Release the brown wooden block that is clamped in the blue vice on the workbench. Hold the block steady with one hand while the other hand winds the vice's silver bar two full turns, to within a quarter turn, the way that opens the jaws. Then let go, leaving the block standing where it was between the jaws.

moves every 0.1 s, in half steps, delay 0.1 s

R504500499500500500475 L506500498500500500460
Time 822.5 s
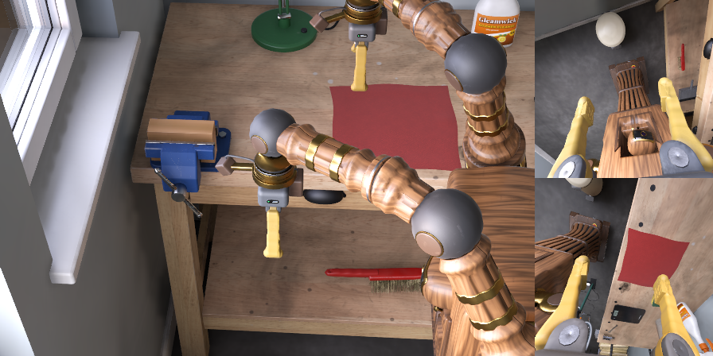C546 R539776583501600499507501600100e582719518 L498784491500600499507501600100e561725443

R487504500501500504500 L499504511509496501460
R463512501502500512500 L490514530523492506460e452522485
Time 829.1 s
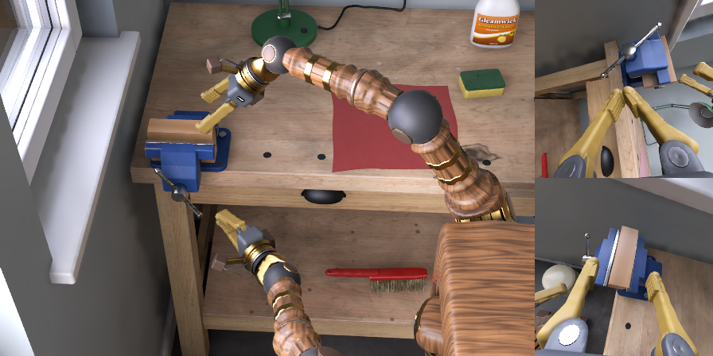C546 R462803584430571505507500600075e564760534 L470842550445508583495400507000e520808436

R482520501500500500495 L489500524
R459540504500500500487 L472502546
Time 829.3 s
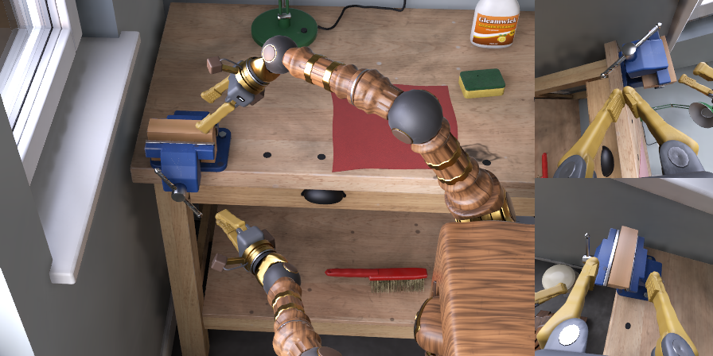C546 R461803584429571505507500600073e563760534 L469842550445508583495400507000e520808436

R445556506 L463504564
R444556507498500501493 L462502562
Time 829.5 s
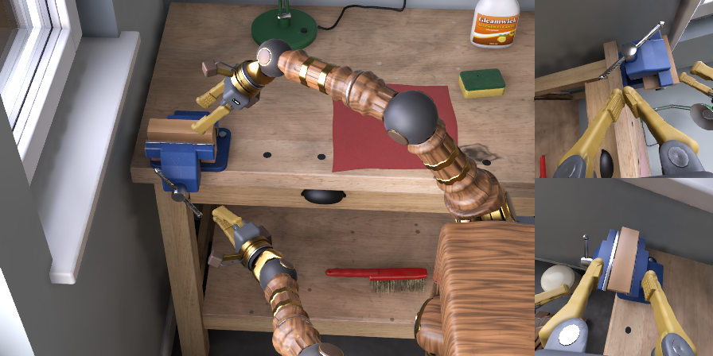C546 R457807585430571505507500600062e560762536 L466842555445508583495400507000e520811441

R457544503 L471500551
R468532504 L480496537
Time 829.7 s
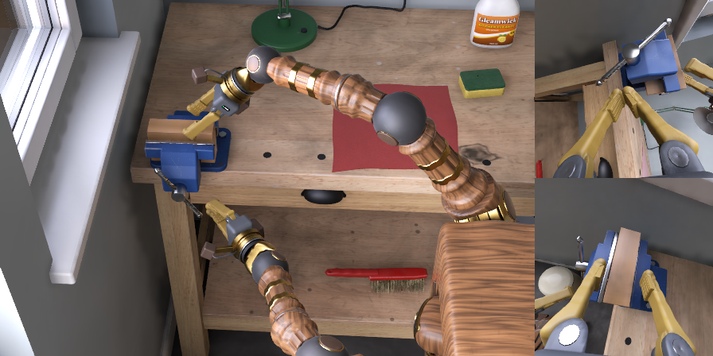C546 R452811585430571504507500600055e556765537 L463842560445508583495400507000e521814446

R482520501501500502500 L488498522
hold
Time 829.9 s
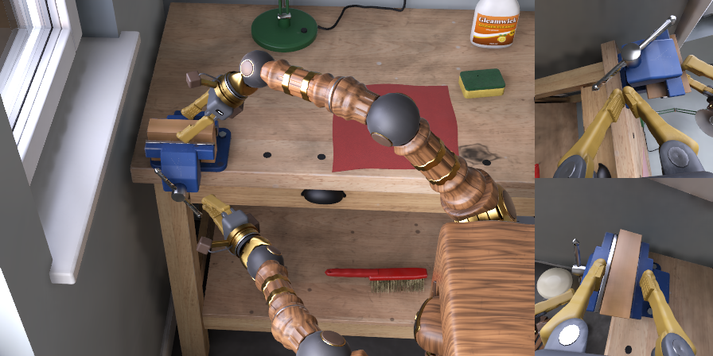C546 R450813585430571504507501600055e554766539 L461843562445508583495400507000e522815449

hold
R504500499501500502460
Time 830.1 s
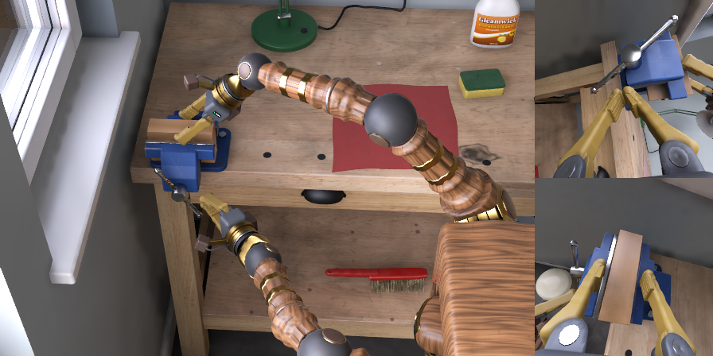C546 R450814585429571505507500600055e554766539 L461843562445508583495400507000e522816450

R504500501500500500460
R504500501500500500460
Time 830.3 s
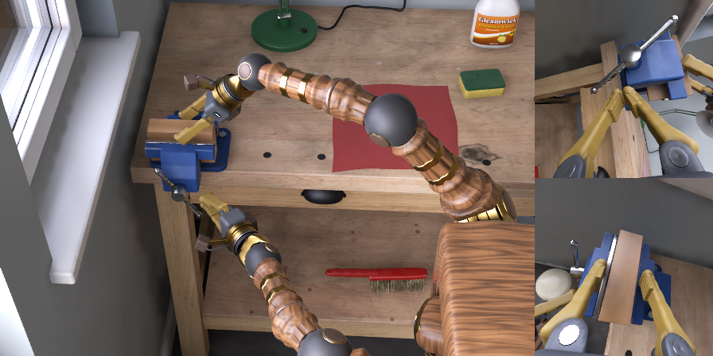C546 R449814585429571504507500600040e554766539 L461843562445508583495400507000e522816450

R504498501500500500460
hold
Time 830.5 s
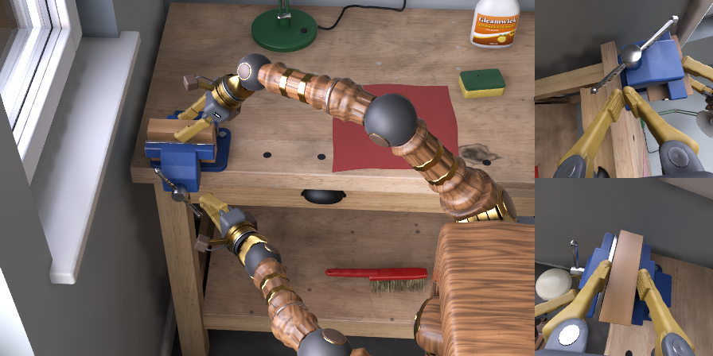C546 R449814585429571504507500600039e554766539 L461843562445508583495400507000e522816450

hold
L488518502498502501500
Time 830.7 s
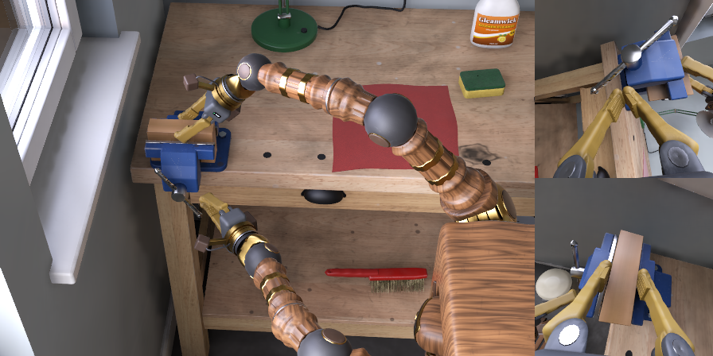C546 R449814585429571504507500600039e554766539 L461843562445508583495400507000e522816450

L469536501496502499500
L454538499
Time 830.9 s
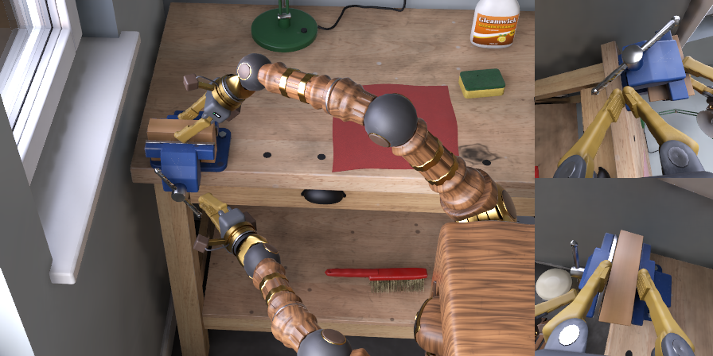C546 R449814585429571504507500600039e554766539 L458845563445509583495400508000e522819450

L449524499498502499500
L446506495500502500500
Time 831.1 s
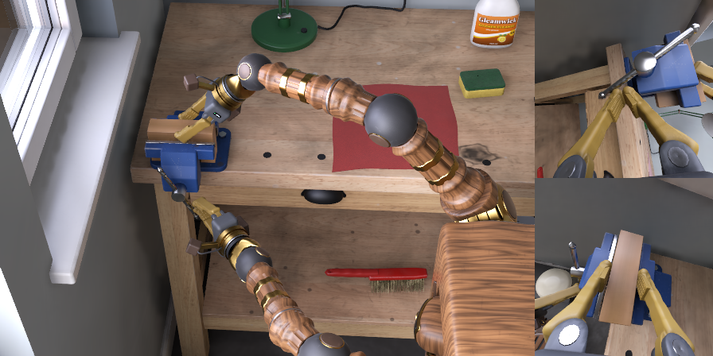C546 R450814585429571504507500600039e554766539 L454848563446510584495401509000e522824452

L448494487
L473490473
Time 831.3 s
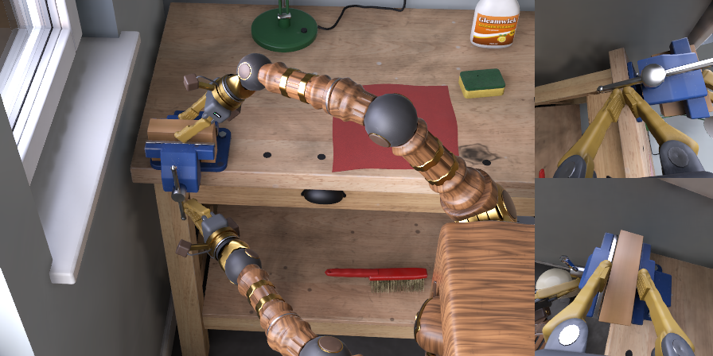C546 R450814585429571504507501600039e554766539 L450848563447510584495401509000e523829454

L496494453
L521498439
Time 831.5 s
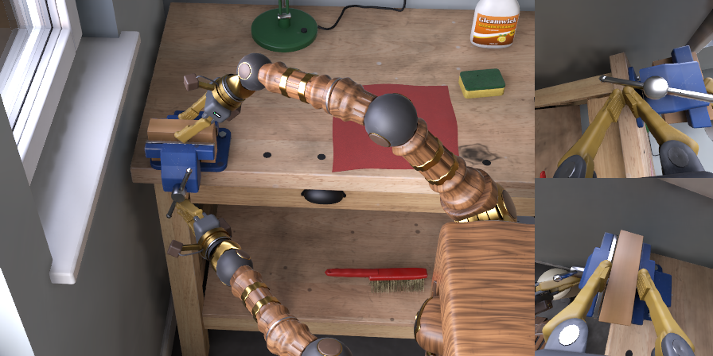C546 R450814585429571504507501600039e554766539 L447849560446510584495401509000e522830453

L536470445503500503500
L530424453508500506500
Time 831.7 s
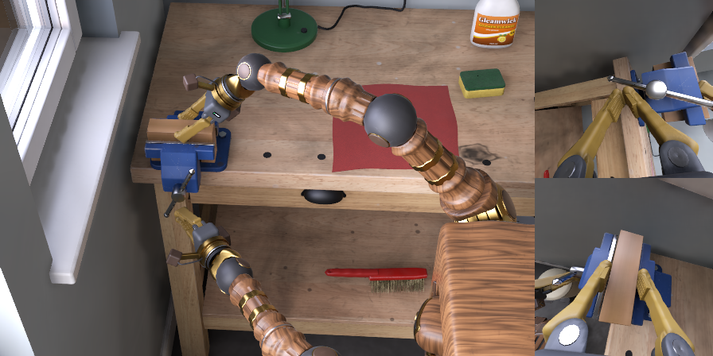C546 R449814585429571504507500600039e554766539 L449849556446510584495400509000e519826446

L510382472513500509500
L489356493516502510500
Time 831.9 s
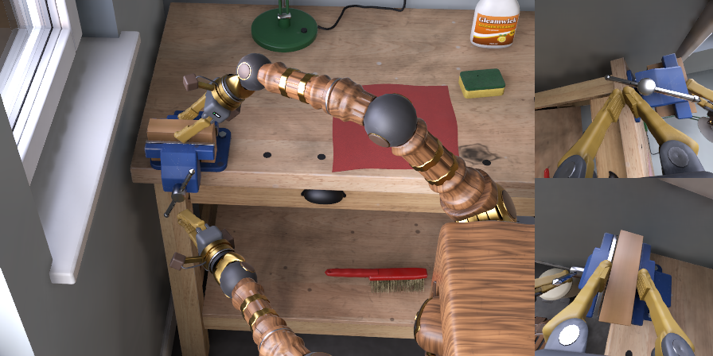C546 R449814585429571504507500600039e554766539 L449841553446507584497400506000e518821442

L479364515516502510500
L479388534513502509500
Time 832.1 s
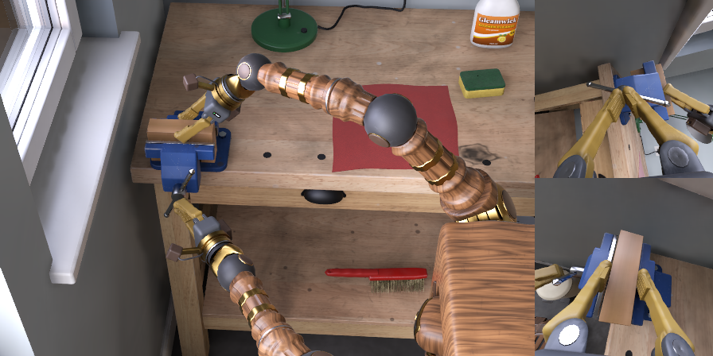C546 R449814585429571504507500600039e554766539 L447830553446502584499400502000e519819443

L486420542511502507500
L505454543
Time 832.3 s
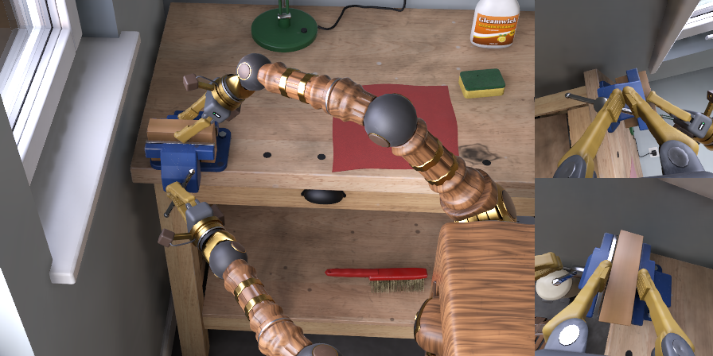C546 R449814585429571504507500600039e554766539 L444823557447498585502400499000e521821449

L525478534
L551494524
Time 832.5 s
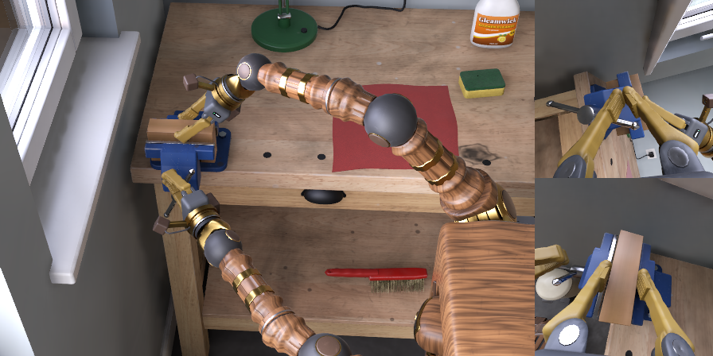C546 R449814585429571504507500600039e554766539 L444821561447497585502400498000e523824454

L567502513498498501500
L573516501498498499500
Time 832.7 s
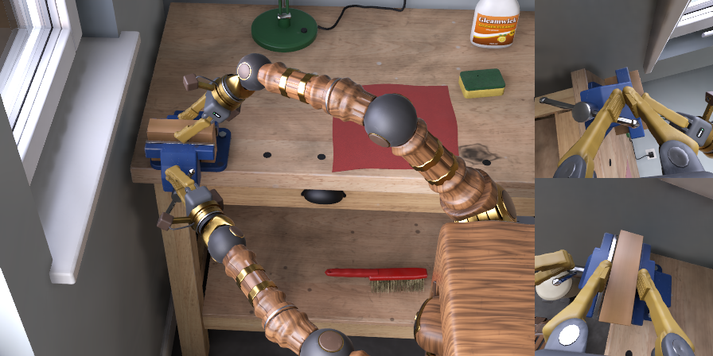C546 R449814585429571504507500600039e554766539 L447821562446497584502400497000e523821454

L574528496495498497500
L582558500492500494500
